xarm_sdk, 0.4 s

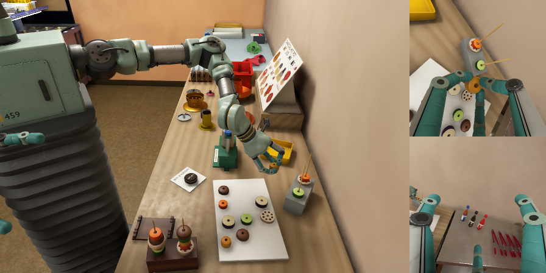R 500 -5 506, 63 77 -7, 76 -63 -14, 142, tips 0 -82 147, 71 41 147, -71 41 147. L 409 646 180, 36 54 -76, 52 56 65, 21, tips 0 12 141, 22 -6 145, -20 -6 145. Base. Camera 886 129 764, -73 38 -57, 47 88 -2
right.set_servo_cartesian([500.0, -5.3, 505.8, -118.2, -81.1, -11.2])
right.set_gripper_position(850)
right.move_thumb(0.0, -81.8, 146.7)
right.move_index(70.7, 40.8, 146.7)
right.move_middle(-70.7, 40.8, 146.7)
left.set_servo_cartesian([408.8, 646.0, 179.9, 139.6, -4.5, 141.0])
left.set_gripper_position(124)
left.move_thumb(0.0, 11.8, 141.5)
left.move_index(21.5, -6.5, 145.1)
left.move_middle(-20.1, -5.8, 145.0)
base.move(0.0, 0.0, 0.0)

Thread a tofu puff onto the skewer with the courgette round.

right.set_servo_cartesian([500.1, -5.2, 505.8, -117.3, -81.1, -12.1])
left.set_servo_cartesian([457.1, 669.2, 243.3, 142.3, -4.4, 139.1])
left.set_gripper_position(36)
left.move_thumb(0.0, 11.1, 141.5)
left.move_index(5.6, -3.5, 138.8)
left.move_middle(-4.9, -2.8, 138.9)
base.move(0.0, 0.2, 0.0)
